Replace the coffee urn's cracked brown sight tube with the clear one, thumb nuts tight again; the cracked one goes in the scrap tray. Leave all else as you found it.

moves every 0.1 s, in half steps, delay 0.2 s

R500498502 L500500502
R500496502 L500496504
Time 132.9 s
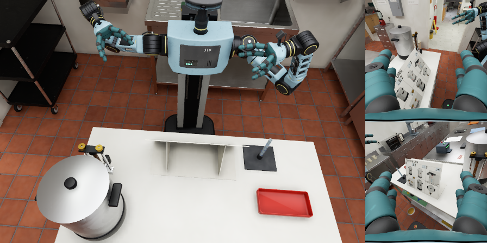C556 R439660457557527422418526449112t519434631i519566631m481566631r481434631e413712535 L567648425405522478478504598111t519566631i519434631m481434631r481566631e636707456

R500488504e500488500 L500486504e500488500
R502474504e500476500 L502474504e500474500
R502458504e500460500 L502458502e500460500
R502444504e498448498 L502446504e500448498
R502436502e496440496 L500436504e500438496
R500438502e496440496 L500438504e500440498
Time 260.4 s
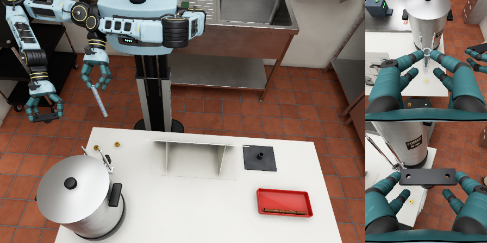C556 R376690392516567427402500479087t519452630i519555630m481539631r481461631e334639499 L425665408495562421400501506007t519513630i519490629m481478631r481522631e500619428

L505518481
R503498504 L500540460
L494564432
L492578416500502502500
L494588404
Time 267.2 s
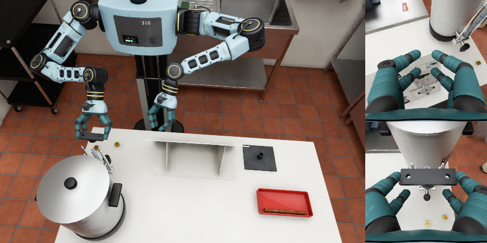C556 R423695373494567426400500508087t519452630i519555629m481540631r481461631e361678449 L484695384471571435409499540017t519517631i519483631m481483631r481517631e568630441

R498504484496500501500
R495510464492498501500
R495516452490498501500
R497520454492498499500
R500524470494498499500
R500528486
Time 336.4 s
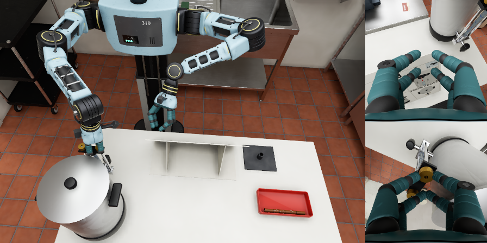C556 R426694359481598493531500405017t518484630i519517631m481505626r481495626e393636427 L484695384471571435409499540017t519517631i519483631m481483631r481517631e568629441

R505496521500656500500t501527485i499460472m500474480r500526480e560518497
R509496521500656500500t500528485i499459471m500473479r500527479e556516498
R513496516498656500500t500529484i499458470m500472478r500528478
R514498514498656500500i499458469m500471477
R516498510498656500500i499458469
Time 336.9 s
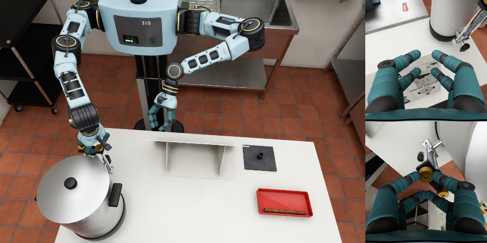C556 R427694363485598515428500430017t519483630i519517630m481505626r481495626e404639426 L484695384471571435409499540017t519517631i519483631m481483631r481517631e568629441

R517498506498658498500i499458469m500472478
R514496502500630498500
R509496503500584498500
hold
hold
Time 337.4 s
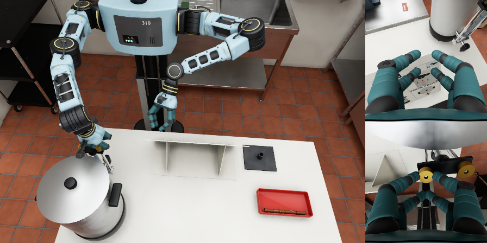C556 R431694364505598520404499527017t519484630i519517630m481505626r481495626e403641426 L484695384471571435409499541017t519517631i519483631m481483631r481517631e568629441

hold
hold
R497496505498494498500t500522490i499466480m500478485r500522485
R497496505498484500500t500508497i500487495m500492496r500508496
R493496505500458500500t500499500i500501500m500501500r500499500
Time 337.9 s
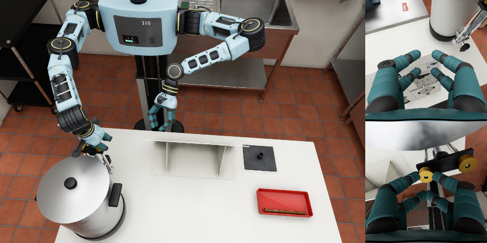C556 R431694364507598520407500536017t519483630i519517631m481505626r481495626e401641426 L484695384471571436409499540017t519517631i519483631m481483631r481517631e568629441

R489498506500430500500t500497500i500503500m500503500r500497500
R484498504500398500500t500496500i500504500m500504500r500496500
R482498505500376500500t500493500i500506499m500512502r500488502e533492503
R482496501500362500500i500505500m500514504r500487504e521488503
R482490499500358500500t500498500i500503500m500512503r500488503e497484505
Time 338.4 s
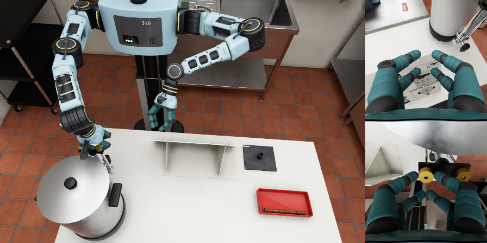C556 R429694364499598521400500495026t519479630i519521631m481509627r481491627e405642426 L484695384471571435409499540017t519517631i519483631m481483631r481517631e568629441

R483482494500356500500t500500501m500508502r500492502e484482502
R485478492500356500500r500495501e472478502
R486476490500356502500m500503501r500497501e466474503
R490480487500358500500e460476504
R496488486500358500500e456484504
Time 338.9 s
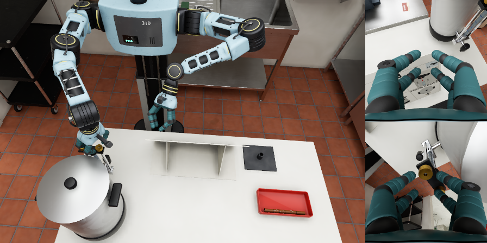C556 R426692362483598511443500418033t519475631i519525631m481523630r481477630e403638426 L484695384471571436409499541017t519517631i519483631m481483631r481517631e568629441

R500494486502358500500e455488509
R504496487500356500500e454492505
R506498489500356500500e453496507
R511498490500356500500e455504507
R513498492500356500500e460506506
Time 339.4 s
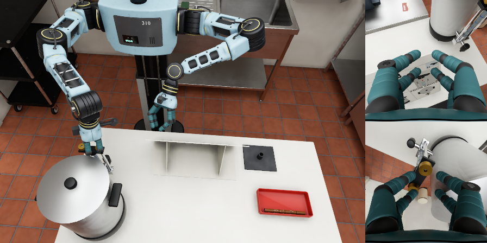C556 R426689358481598491541500409033t519475631i519525631m481524631r481476631e394634427 L484695384471571436409499541017t519517631i519483631m481483631r481517631e568629441

R516500496500356500500e464510505
R516500500500356500500e468514505
R517500504500356500500e474518504
R515498508500358500500e482522501
R516498512500356500500e492520499
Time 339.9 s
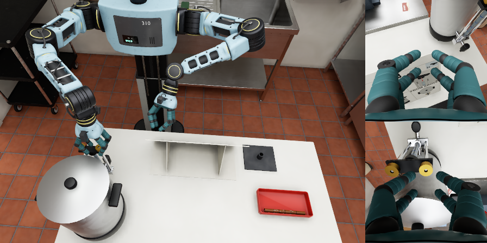C556 R429689356498598479599500489033t519475631i519525631m481524631r481476631e384634429 L484695384471571436409499541017t519517631i519483631m481483631r481517631e568629441

R514500514500356500500
R513508516500356500500
R511516517500356500500
R505522519500356500500
R503524520500364500500e537524490
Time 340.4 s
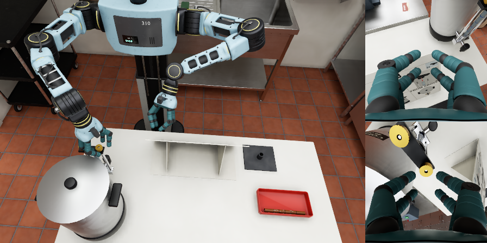C556 R433690358517598489553500585033t519475631i519525631m481524631r481476631e382639429 L484695384471571435409499540017t519517631i519483631m481483631r481517631e568630441

R501518518500402500500e529512494
R500510512498446500500
hold
hold
R496498503500500500500
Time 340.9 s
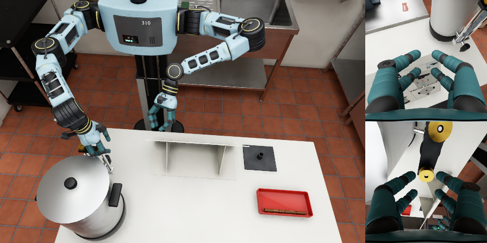C556 R434694361520598504482500598033t519475631i519525631m481524631r481476631e387643427 L484695384471571435409499540017t519517631i519483631m481483631r481517631e568629441

hold
hold
hold
R501500504500502500500t499505500i500491500m500495500r500505500
R501500506500504500500
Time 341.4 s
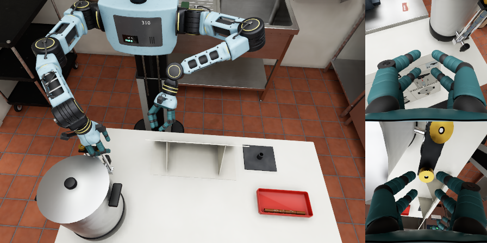C556 R434694361520598504481500598033t519475631i519525631m481524631r481476631e387643427 L484695384471571436409499540017t519517631i519483631m481483631r481517631e568629441

R499500504500506500500t500506500i500496500m500495500r500505500
R499500504500508500500t500506500i500501500m500495500r500505500
R498500502500512500500t500502500m500495500r500505500
R500500500500520500500t500516493i500475489m500477490r500523490
R498498498500542500500t500530483i500456471m500459472r500540472
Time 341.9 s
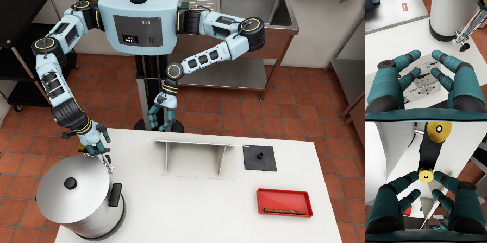C556 R434694361520598503485500599022t518481632i519520631m481518631r481482631e387643427 L484695384471571435409499540017t519517631i519483631m481483631r481517631e568629441

R497498496498568498500t500535477i500451460m500458463r500542463
R495498493498604498500t500530481i500455466m500469474r500530475e475490506
R492496489498630500500t500528484i500457469m500472478r500527479e477480509
R488496490500648500500t500527485i500458471m500473480r500526480
R486496490500654498500
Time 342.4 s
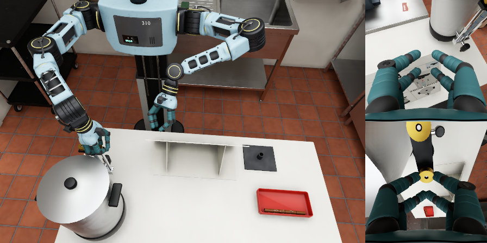C556 R434694359520598494528500596017t518484630i519517630m481505626r481495626e384643428 L484695384471571436409499540017t519517631i519483631m481483631r481517631e568629441

R483496492498656498500
R481496497498656500500t501527485e520476497
R480496501498656500500
R481496505500656500500
R481496511500656500500
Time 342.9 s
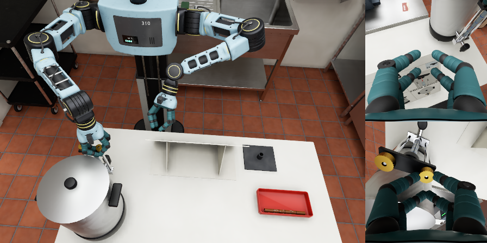C556 R430694356504598480598500519017t518484630i519517630m481505626r481495626e382638429 L484695384471571436409499540017t519517631i519483631m481483631r481517631e568629441

R482496515500656500500e553494488
R485496518498656500500e557494487
R489496520498656500500
R493496521500656500500
R495498523500656500500
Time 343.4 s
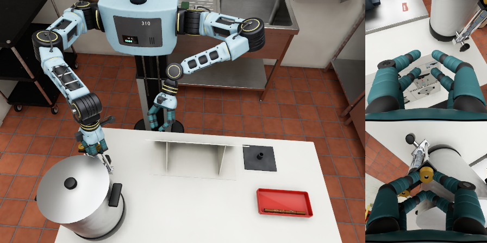C556 R426694358484598487561500420017t519484630i519517630m481505626r481495626e389636428 L484695384471571435409499540017t519517631i519483631m481483631r481517631e568629441

R502498524500656500500
R506498523500658500500
R509498521500658500500e558518497
R513496518500656500500i500457469m500472478r500527479
R514496514500656500500
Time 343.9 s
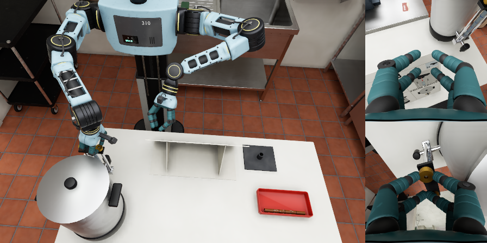C556 R426694362481598507466500406017t519484630i519517630m481505626r481495626e400639426 L484695384471571435409499540017t519517631i519483631m481483631r481517631e568629441

R518498511500656500500
R519498507498656500500t500528484
R517498504498648500500e467498499
R512498502500608498500
R504496501500560498500
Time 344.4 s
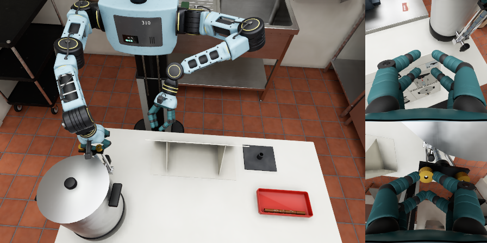C556 R430694365499598521400499501017t519484630i519517630m481505626r481495626e406642426 L484695384471571435409499541017t519517631i519483631m481483631r481517631e568629441

R500496502t500529484i500456468m500471477r500528478
hold
Ri500456466m500471476r500529477
hold
R497496505498496498500t500516493i500474487m500484490r500516490
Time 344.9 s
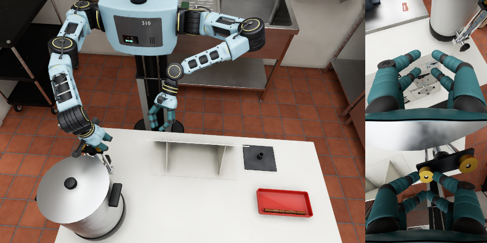C556 R431694364507598520407499537017t519484630i519517630m481505626r481495626e401641426 L484695384471571435409499540017t519517631i519483631m481483631r481517631e568629441

R497496505498490498500t500501500i500501500m500500501r500499500
R495496505498472498500t500498500i500502500m500502500r500498500
R491498505500444500500t500496500i500504500m500504500r500496500
R487498506500414500500t500494500i500505500m500511501r500490502
R485500506500386500500t500493500i500506500m500513503r500488503
R482498503500368500500t500497500i500503500m500512503r500488503
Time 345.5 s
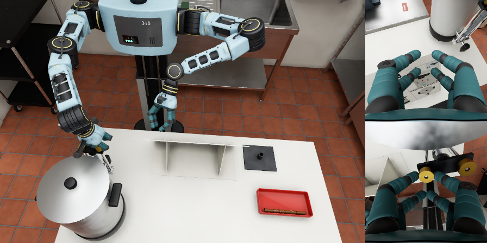C556 R431694364505598520403500524023t519481630i519520631m481508627r481492626e402641426 L484695384471571436409499540017t519517631i519483631m481483631r481517631e568629441

R482494499500360502500t500499501m500509503r500491503
R481486497500358502500r500494502e496480503
R485480494500356502500m500504501
R487476492500356500500
R488478490502356500500r500498500
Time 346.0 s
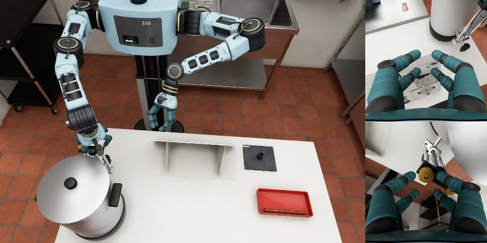C556 R428694363489598517415500447033t519475631i519525631m481522630r481479630e405640426 L484695384471571436409499540017t519517631i519483631m481483631r481517631e568629441

R494484487502356500500r500499500
R498490486500356500500e458480504
R502496486500358500500
R504498487500358500500
R508498489500358500500
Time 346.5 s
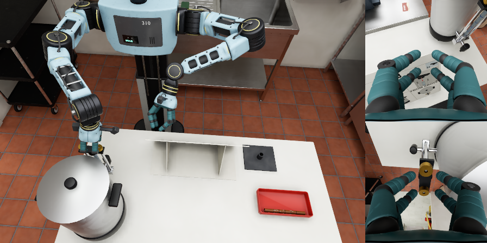C556 R426690360479598497512500401033t519475631i519525631m481524631r481476631e397635427 L484695384471571436409499541017t519517631i519483631m481483631r481517631e568629441

R511498492500356500500e456504506
R514500496500356500500e462504506
R516498498500356500500
R516498502500356500500
R517498504500356500500
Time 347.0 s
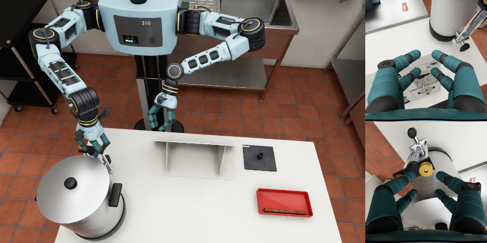C556 R428690356491598481591500459033t519475631i519525631m481525631r481476631e386634429 L484695384471571436409499541017t519517631i519483631m481483631r481517631e568629441

R515500508500356500500e488520500
R514500510500358500500e498518498
R512504514500356500500
R511512519500356500500
R509520521500356500500
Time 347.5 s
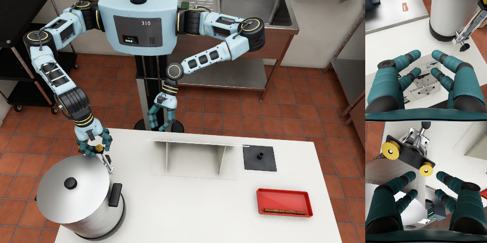C556 R432690357512598483582500557033t519475631i519525631m481525631r481476631e382637429 L484695384471571435409499540017t519517631i519483631m481483631r481517631e568629441

R505526521500356500500
R501522518500380500500e537518490
R500514514500424500500
hold
R499500506498490500500
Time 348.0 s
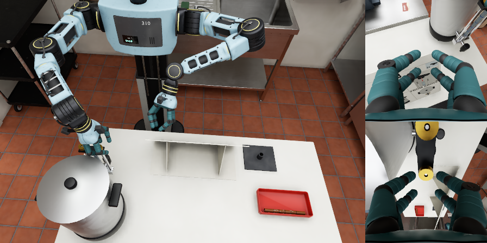C556 R434693360521598501496500600033t519475631i519525631m481525631r481476631e386643428 L484695384471571435409499540017t519517631i519483631m481483631r481517631e568629441

hold
hold
R496498503500502500500t500505500i500495500m500495500r500504500
R496498503500504500500i500491500
R498498502500506500500t500506500i500496500m500495500r500504500
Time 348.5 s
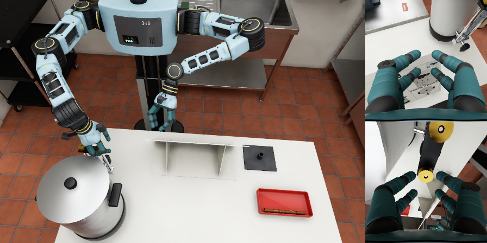C556 R434694361520598504481500598033t519475631i519525631m481525631r481476631e387643427 L484695384471571435409499540017t519517631i519483631m481483631r481517631e568629441

R498498502500508500500t500506500i500496500m500495500r500504500
R498498502500512500500i500501500m500495500r500504500
R498498500500522500500t500500499r500504500
R500498498500544500500t500509496i500487496m500489496r500511496
R499498496500568500500t500524488i500465482m500469482r500531483
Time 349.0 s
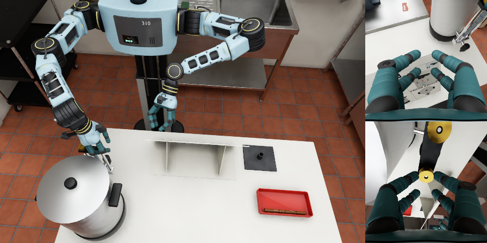C556 R434694361520598503485500599022t519482632i519520631m481517631r481481631e387643427 L484695384471571436409499540017t519517631i519483631m481483631r481517631e568629441

R497498492498600498500t500535479i500453465m500458466r500542467e477492506
R492498489498624498500t500534479i500453463m500466471r500534472e475486508
R488498490498640498500t500532481i500455466m500470476r500531476e482478505
R486498490500646498500t500530483i500457469m500472479r500529479
R485498492500648500500t500529484i500458471m500473480r500527480
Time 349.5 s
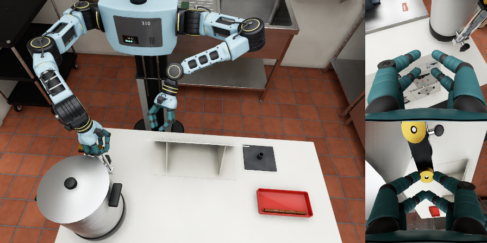C556 R434694359520598494528500596017t519484630i519518631m481504626r481495626e383642429 L484695384471571436409499541017t519517631i519483631m481483631r481517631e568629441

R483498494500648500500t500528485i500459473m500474482r500526482
R482498499500648500500t500527486i500460474m500475483r500525483e524484496
R480498503498648500500i500461475m500476483r500524483e531482493
R481498507498648500500t500526487i500462476m500477484r500523484e539484492
R481498511498648500500i500462477r500523485e543490492
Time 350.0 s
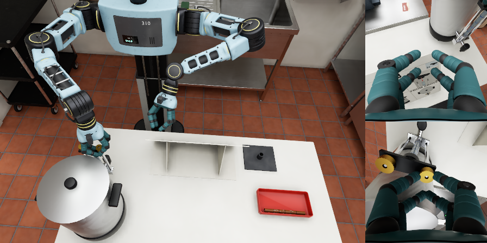C556 R430694356503598480599500515017t519484630i519518631m481504626r481495626e383638429 L484695384471571435409499540017t519517631i519483631m481483631r481517631e568629441

R484498513498648500500t499525488m500478485r500522485e551498490
R484498516500648500500e555502490
R489498518500648500500
R491498520500650500500t500525488i500463478r500522486
R495498521498648500500
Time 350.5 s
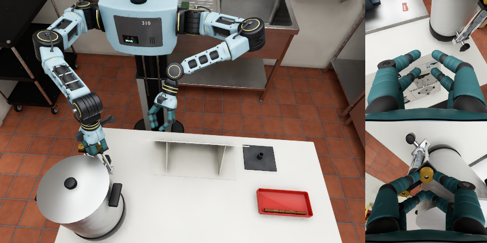C556 R426694358484598487562500421017t518484630i519518631m481504626r481494626e391636428 L484695384471571435409499540017t519517631i519483631m481483631r481517631e568629441

R497498521498648500500t500525488i500464479m500479486r500521487
R501498520498648500500i500465480
R505498519500650500500t500524489m500480487r500520487
R509498517500650500500i500466480e549514501
R510498515500648500500e535510501
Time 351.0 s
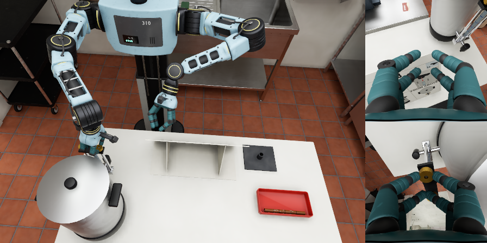C556 R426694362481598508462500408018t518484630i519517631m481504626r481494626e401639426 L484695384471571435409499540017t519517631i519483631m481483631r481517631e568629441

R514498512498648500500t500523489i500467481m500481488r500519488e512506500
R514498510498648500500e484506500
R515498506498648498500i500468482m500482489r500518489e463500497
R514498502500642498500t501523490e452496503
R509498503500602498500
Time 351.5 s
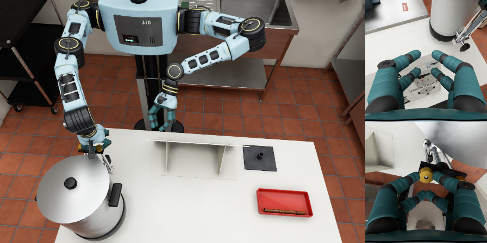C556 R429694364497598521401499488018t518483631i519517631m481504626r481494626e405641426 L484695384471571436409499540017t519517631i519483631m481483631r481517631e568629441

R503498504500558498500
hold
R499498504
Rt500522490i499469483m500483490r500517490
hold
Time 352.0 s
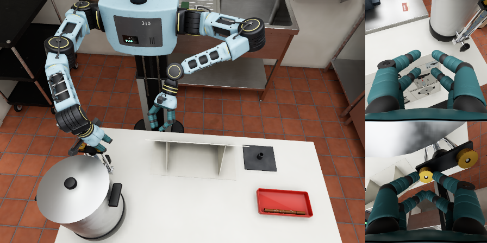C556 R432694364510598518414500552018t518483631i519517631m481505626r481494626e398640426 L484695384471571436409499540017t519517631i519483631m481483631r481517631e568629441

R497498507500500500500
Rt501511496i500484494m500491496r500509496 L499498504t500513500i500487500m500488500r500513500
R497498507500502500500t501500500i500501500m500500499r500499500 L497496505t500525500i500475500m500476500r500525500
Rt500498500i500502500m500502500r500498500 Lt500534500i500466500m500466500r500534500
Rt500496500i500504500m500504500r500496500 Lt500536500i500462500m500462500r500538500
R497484505500500500500t500490500i500510500m500514502r500487502 Li500472499m500472499r500528499
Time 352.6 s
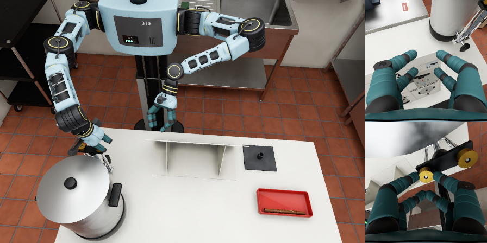C556 R432694364511598518414500552020t518482631i519518631m481505627r481493627e398640426 L484695384471571436409499540040t519529631i519473631m481473631r481527631e568629441

R499458504t500476500i500522500m500528504r500473504 Lt500513499i500483499
R489442510494498501500t500469500i500530500m500539504r500462504 L498498502m500493499
R470444527484494502500t500466499i500536499m500543502r500457502
R450452544474492504500t500476499i500528499m500535500r500466500
R423464564462488506500i500517499
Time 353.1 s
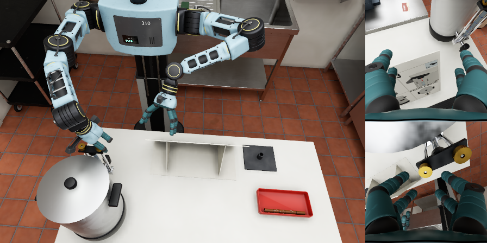C556 R431689364511598517415500552064t518458632i519538632m481531631r481469631e398638426 L484694384471571436409499540111t519565631i519435631m481435631r481565631e568629441

R399472582452484505500r500490499
R383478594442482507500r500496499e310478623
R376480601440480505500
R376480603437480501500
R378482601439480499500
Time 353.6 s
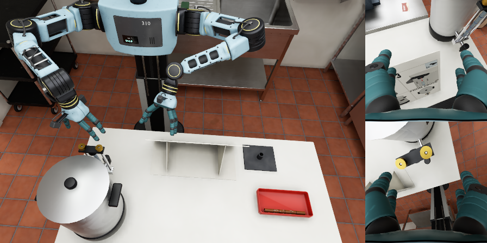C556 R418682373506600494411508545112t518434631i519566631m481565631r481435631e364630440 L484694384471571436409499541111t519566631i519434631m481434631r481565631e568629441

R390486591443482498500
R408488576451486499500
R439492554468492501500
R468496529484496500500
hold
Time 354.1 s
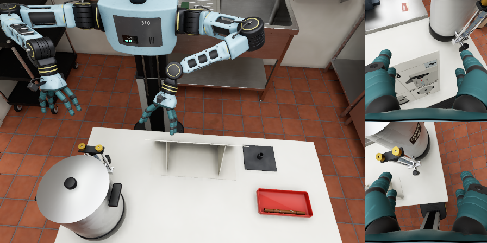C556 R391678393510586449406525524112t518434631i519566631m481566631r481434631e336640477 L483694384471571436409499541111t519566631i519434631m481434631r481565631e568629441

hold
hold
hold
hold
hold
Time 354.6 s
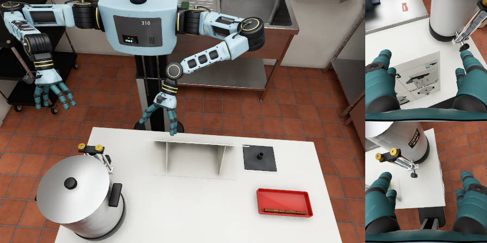C556 R387678396511582444406526520112t518434631i519566631m481566631r481434631e334643486 L483694384471571436409499540111t519566631i519434631m481434631r481565631e568629441

R501498504 L499498504
L499498504
hold
hold
hold
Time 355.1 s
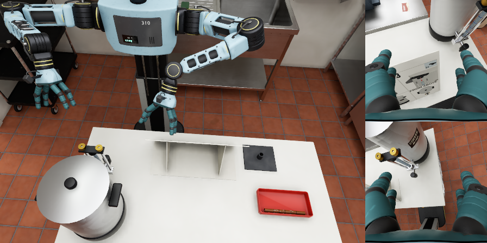C556 R387677396511582444406526520112t518434631i519566631m481566631r481434631e334643486 L483694384471571435409499540111t519566631i519434631m481434631r481565631e568629441

hold
hold
hold
hold
hold
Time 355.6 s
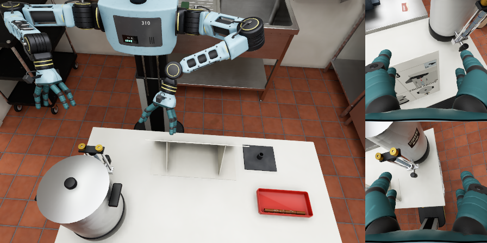C556 R387677396511582444406526520112t518434631i519566631m481566631r481434631e334643486 L483694385471571435409499540111t519566631i519434631m481434631r481565631e568629441

hold
hold
hold
hold
hold
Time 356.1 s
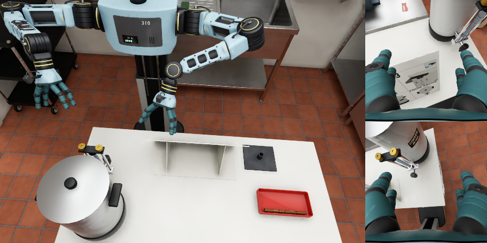C556 R387677396511582444406526520112t518434631i519566631m481566631r481434631e334643486 L483694385471571435409499540111t519566631i519434631m481434631r481565631e568629441

done
